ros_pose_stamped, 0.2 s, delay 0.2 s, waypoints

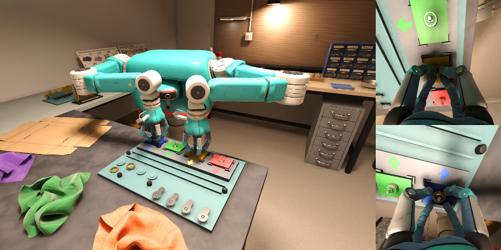R 374 82 848, -1 0 -100, -67 -75 1, 34, tips 0 -24 123, 23 0 123, 0 23 123, -23 0 123. L 404 258 847, 0 -1 -100, -88 -48 0, 14, tips 0 12 122, 15 0 122, 0 -15 122, -15 0 122. Base. Camera 919 432 1221, -83 -33 -46, -36 93 -3
right_pose: {position: {x: 0.3744, y: 0.0817, z: 0.8476}, orientation: {x: 0.934, y: -0.356, z: -0.005, w: 0.001}}
right_gripper: {position: 0.0336}
right_thumb: {thumb_x: 0.0000, thumb_y: -0.0235, thumb_z: 0.1232}
right_index: {index_x: 0.0232, index_y: 0.0000, index_z: 0.1228}
right_middle: {middle_x: 0.0000, middle_y: 0.0235, middle_z: 0.1233}
right_ring: {ring_x: -0.0234, ring_y: 0.0000, ring_z: 0.1231}
left_pose: {position: {x: 0.4035, y: 0.2580, z: 0.8466}, orientation: {x: 0.860, y: -0.510, z: 0.001, w: 0.002}}
left_gripper: {position: 0.0142}
left_thumb: {thumb_x: 0.0000, thumb_y: 0.0123, thumb_z: 0.1215}
left_index: {index_x: 0.0146, index_y: 0.0000, index_z: 0.1222}
left_middle: {middle_x: 0.0000, middle_y: -0.0154, middle_z: 0.1223}
left_ring: {ring_x: -0.0154, ring_y: 0.0000, ring_z: 0.1221}
base: {forward: 0.0000, left: 0.0000, turn_left: 0.000}

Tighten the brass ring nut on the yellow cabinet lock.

right_pose: {position: {x: 0.3744, y: 0.0810, z: 0.8450}, orientation: {x: 0.934, y: -0.356, z: -0.005, w: 0.002}}
right_gripper: {position: 0.0211}
right_thumb: {thumb_x: 0.0000, thumb_y: -0.0168, thumb_z: 0.1232}
right_index: {index_x: 0.0182, index_y: 0.0000, index_z: 0.1229}
right_middle: {middle_x: 0.0000, middle_y: 0.0159, middle_z: 0.1234}
right_ring: {ring_x: -0.0172, ring_y: 0.0000, ring_z: 0.1232}
left_pose: {position: {x: 0.4039, y: 0.2589, z: 0.8482}, orientation: {x: 0.861, y: -0.508, z: 0.002, w: 0.002}}
left_gripper: {position: 0.0000}
left_thumb: {thumb_x: 0.0000, thumb_y: 0.0178, thumb_z: 0.1215}
left_index: {index_x: 0.0156, index_y: 0.0000, index_z: 0.1207}
left_middle: {middle_x: 0.0000, middle_y: -0.0159, middle_z: 0.1208}
left_ring: {ring_x: -0.0159, ring_y: 0.0000, ring_z: 0.1206}
base: {forward: -0.0009, left: 0.0000, turn_left: 0.000}
